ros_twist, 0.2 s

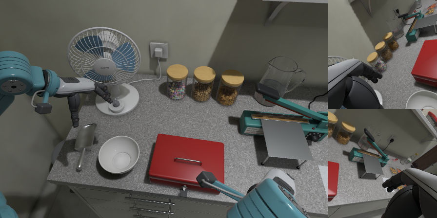R 477 6 312, 0 0 -100, 100 0 0, 96, tips 15 -12 123, 21 106 124, 4 106 125. L 323 450 292, 4 -11 -99, -98 -18 -2, 96, tips 15 12 123, 21 -106 124, 4 -106 125. Camera 252 19 762, 39 51 -77, 79 -61 -1

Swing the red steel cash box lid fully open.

right_twist: {linear: {x: 0.000, y: 0.000, z: 0.000}, angular: {x: 0.00, y: 0.00, z: 0.00}}
right_gripper: {position: 0.096}
right_thumb: {thumb_x: 0.000, thumb_y: 0.000, thumb_z: 0.000}
right_index: {index_x: 0.000, index_y: 0.000, index_z: 0.000}
right_middle: {middle_x: 0.000, middle_y: 0.000, middle_z: 0.000}
left_twist: {linear: {x: 0.098, y: -0.003, z: -0.104}, angular: {x: -0.42, y: -0.11, z: 0.60}}
left_gripper: {position: 0.096}
left_thumb: {thumb_x: 0.000, thumb_y: 0.000, thumb_z: 0.000}
left_index: {index_x: 0.000, index_y: 0.000, index_z: 0.000}
left_middle: {middle_x: 0.000, middle_y: 0.000, middle_z: 0.000}
